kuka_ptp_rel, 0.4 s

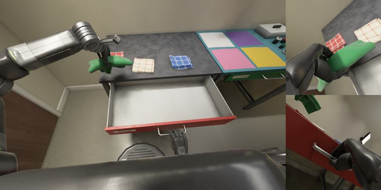R joints 6 47 -100 105 -86 -96 122, 211 -189 755, 77 0 -64, 64 1 77, 0, tips 15 40 124, 20 53 126, 3 52 125, -12 57 121, -28 55 108. L joints 88 37 -87 95 54 -72 63, 576 144 1014, 2 0 -100, -100 0 -2, 46, tips 17 -12 125, 20 -74 126, 4 -72 126, -12 -70 122, -28 -65 110. Torso joints 334. Base. Head -5 56. Camera 71 -6 1412, 54 -5 -84, -9 -100 0

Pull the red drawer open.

L: PTP_REL {A1 -0.71, A2 -0.57, A3 0.03, A4 7.55, A5 -2.38, A6 -4.67, A7 6.84}
L: GRIP(31.0)
